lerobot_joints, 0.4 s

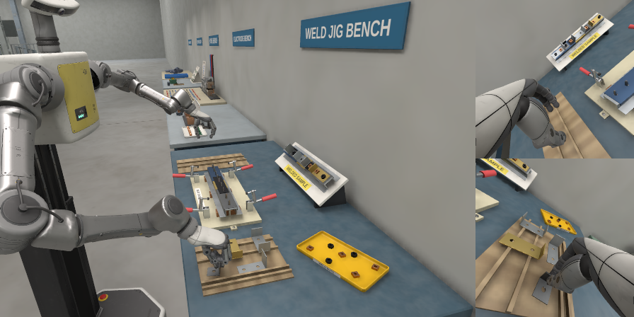R joints 18 56 -57 102 1 -46 77, 583 -331 32, 11 0 -99, 99 -2 11, 0, tips 17 43 135, 18 58 136, 7 47 80, -11 43 71. L joints -9 81 -20 122 34 -46 57, 493 500 186, 1 0 -100, -100 -9 -1, 50, tips 13 -18 134, 26 -83 136, 7 -84 136, -11 -44 71. Torso joints 913. Base. Camera 633 -1065 649, 2 93 -36, 100 -3 -3
{"right_j1.pos": 17.8, "right_j2.pos": 55.8, "right_j3.pos": -56.9, "right_j4.pos": 102.0, "right_j5.pos": 1.4, "right_j6.pos": -45.9, "right_j7.pos": 76.5, "right_grip.pos": 0, "right_thumb_x.pos": 17.2, "right_thumb_y.pos": 42.9, "right_thumb_z.pos": 134.6, "right_index_x.pos": 17.6, "right_index_y.pos": 57.7, "right_index_z.pos": 135.9, "right_middle_x.pos": 6.7, "right_middle_y.pos": 46.9, "right_middle_z.pos": 80.0, "right_ring_x.pos": -10.8, "right_ring_y.pos": 43.4, "right_ring_z.pos": 71.4, "left_j1.pos": -9.1, "left_j2.pos": 81.3, "left_j3.pos": -19.6, "left_j4.pos": 122.3, "left_j5.pos": 34.0, "left_j6.pos": -45.6, "left_j7.pos": 57.2, "left_grip.pos": 48, "left_thumb_x.pos": 13.2, "left_thumb_y.pos": -17.7, "left_thumb_z.pos": 134.3, "left_index_x.pos": 26.0, "left_index_y.pos": -83.4, "left_index_z.pos": 135.6, "left_middle_x.pos": 6.9, "left_middle_y.pos": -83.8, "left_middle_z.pos": 135.6, "left_ring_x.pos": -10.7, "left_ring_y.pos": -43.7, "left_ring_z.pos": 71.3, "t1.pos": 913.4, "forward.pos": 0.0, "left.pos": 0.0, "turn_left.pos": 0.0}

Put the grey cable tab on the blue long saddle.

{"right_j1.pos": 18.1, "right_j2.pos": 56.6, "right_j3.pos": -56.7, "right_j4.pos": 103.6, "right_j5.pos": 2.3, "right_j6.pos": -46.9, "right_j7.pos": 76.3, "right_grip.pos": 0, "right_thumb_x.pos": 23.5, "right_thumb_y.pos": 84.0, "right_thumb_z.pos": 110.1, "right_index_x.pos": 27.1, "right_index_y.pos": 17.3, "right_index_z.pos": 109.5, "right_middle_x.pos": 6.7, "right_middle_y.pos": 47.0, "right_middle_z.pos": 75.1, "right_ring_x.pos": -10.8, "right_ring_y.pos": 43.4, "right_ring_z.pos": 65.9, "left_j1.pos": -9.2, "left_j2.pos": 81.3, "left_j3.pos": -19.6, "left_j4.pos": 122.3, "left_j5.pos": 34.0, "left_j6.pos": -45.6, "left_j7.pos": 57.3, "left_grip.pos": 48, "left_thumb_x.pos": 12.7, "left_thumb_y.pos": -18.0, "left_thumb_z.pos": 134.3, "left_index_x.pos": 26.0, "left_index_y.pos": -83.4, "left_index_z.pos": 135.6, "left_middle_x.pos": 6.9, "left_middle_y.pos": -84.3, "left_middle_z.pos": 135.6, "left_ring_x.pos": -10.3, "left_ring_y.pos": -43.3, "left_ring_z.pos": 70.6, "t1.pos": 913.4, "forward.pos": 0.0, "left.pos": -0.2, "turn_left.pos": 0.0}
